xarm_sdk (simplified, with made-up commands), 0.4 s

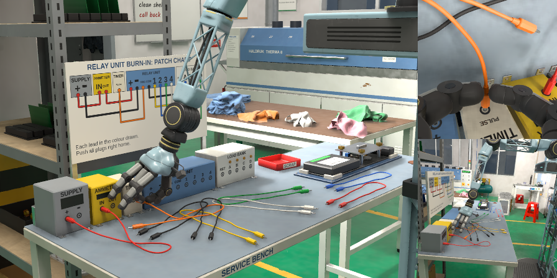R 729 302 50, 23 36 -90, -11 93 34, 4, tips 0 -16 159, 30 94 177, 0 12 160, -30 94 176. Base. Camera -629 1091 571, 78 -59 -21, -61 -79 -1
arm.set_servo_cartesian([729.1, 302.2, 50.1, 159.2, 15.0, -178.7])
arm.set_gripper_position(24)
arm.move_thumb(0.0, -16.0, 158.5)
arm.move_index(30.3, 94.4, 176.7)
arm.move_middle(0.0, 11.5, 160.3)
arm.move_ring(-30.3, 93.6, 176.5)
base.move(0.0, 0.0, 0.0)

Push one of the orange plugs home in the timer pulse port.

arm.set_servo_cartesian([738.5, 303.4, 49.6, 159.3, 15.4, -179.2])
arm.set_gripper_position(0)
arm.move_thumb(0.0, -10.0, 154.5)
arm.move_index(30.3, 93.9, 176.5)
arm.move_middle(0.0, 2.5, 155.2)
arm.move_ring(-30.3, 93.7, 176.4)
base.move(0.1, 0.0, 0.0)
